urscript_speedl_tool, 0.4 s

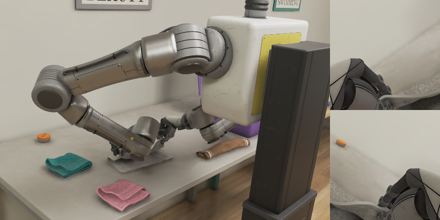R 29 596 1424, -29 93 21, -62 -35 70, 0, tips 18 48 133, 26 61 136, 7 61 136, -11 53 131. L -123 597 1291, -17 94 31, 63 35 -70, 0, tips 18 -48 133, 26 -61 136, 6 -60 135, -11 -55 131. Base. Camera 667, 2 31 95, 100 -7 0

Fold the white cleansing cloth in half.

speedl(in_tool([0.002, -0.058, 0.021, -0.43, -0.01, 0.03]), a=5) # right
rq_move(255) # right
set_thumb([0.000, 0.000, 0.000]) # right
set_index([0.000, 0.000, 0.000]) # right
set_middle([-0.001, -0.004, -0.001]) # right
set_ring([0.000, 0.000, 0.000]) # right
speedl(in_tool([-0.010, 0.045, 0.026, 0.43, 0.03, 0.10]), a=5) # left
rq_move(255) # left
set_thumb([0.000, 0.000, 0.000]) # left
set_index([0.000, 0.000, 0.000]) # left
set_middle([0.000, 0.000, 0.000]) # left
set_ring([0.000, 0.000, 0.000]) # left
set_base([0.000, 0.000, 0.000])
